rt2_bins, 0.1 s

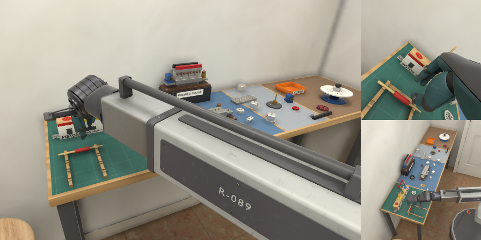R 644 438 74, 18 6 -98, 93 31 19, 20, tips 15 30 122, 23 65 123, 7 65 123, -8 32 78, -18 32 70. Base. Camera -29 282 475, 86 -18 -48, -18 -98 4

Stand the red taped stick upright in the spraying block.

0 127 128 122 132 131 126 202 128 128 128 128 128 128 128 128 128 128 128 128 128 128 128 128 128 128
